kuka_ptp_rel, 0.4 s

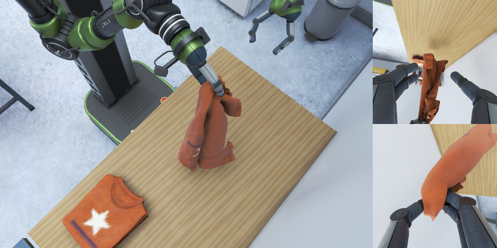R joints -26 7 129 -40 -62 -138, 599 -73 514, 69 6 -72, -70 31 -64, 0, tips 0 -10 146, 12 6 146, -12 5 146. L joints 20 8 104 43 -74 -170, 567 222 345, 10 -71 -70, 98 17 -3, 60, tips 0 39 145, 12 -39 147, -12 -39 147. Torso joints 816. Base. Camera 750 -345 1102, -23 26 -94, 74 67 1

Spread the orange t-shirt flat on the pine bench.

R: PTP_REL {A1 1.51, A2 0.13, A3 0.61, A4 12.73, A5 2.45, A6 -8.43}
L: PTP_REL {A1 -0.62, A2 6.67, A3 -4.86, A4 6.01, A5 -4.72, A6 0.11}
L: GRIP(60.3)
L: SET_index({index_x 0.0, index_y 0.9, index_z -0.2})
L: SET_middle({middle_x 0.0, middle_y 1.0, middle_z -0.2})
